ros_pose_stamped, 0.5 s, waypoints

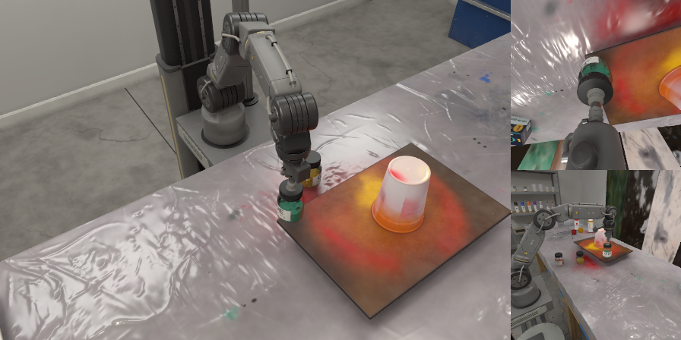R 585 -106 1083, 0 0 -100, 0 100 0, 0. Base. Camera 1139 -510 1812, -62 35 -70, 53 85 -4
pose: {position: {x: 0.5849, y: -0.1059, z: 1.0827}, orientation: {x: 0.000, y: -1.000, z: 0.001, w: 0.002}}
gripper: {position: 0.0000}
base: {forward: 0.0000, left: 0.0000, turn_left: 0.000}

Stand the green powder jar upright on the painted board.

pose: {position: {x: 0.6524, y: -0.0389, z: 1.0736}, orientation: {x: 0.000, y: -1.000, z: 0.000, w: 0.000}}
base: {forward: 0.0000, left: -0.0006, turn_left: 0.000}
